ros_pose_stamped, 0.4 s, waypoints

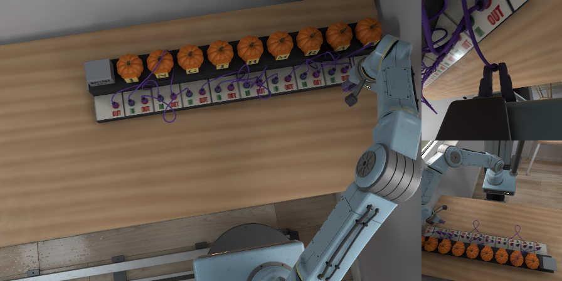R 598 -302 102, -5 23 -97, -48 -86 -18, 11. Base. Camera 335 139 1200, 15 -3 -99, -16 -99 0
pose: {position: {x: 0.5975, y: -0.3017, z: 0.1022}, orientation: {x: -0.962, y: 0.246, z: 0.053, w: 0.107}}
gripper: {position: 0.0114}
base: {forward: 0.0000, left: 0.0000, turn_left: 0.000}

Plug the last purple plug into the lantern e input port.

pose: {position: {x: 0.6389, y: -0.3541, z: 0.1018}, orientation: {x: -0.970, y: 0.107, z: -0.211, w: 0.048}}
gripper: {position: 0.0000}
base: {forward: 0.0000, left: 0.0001, turn_left: 0.000}
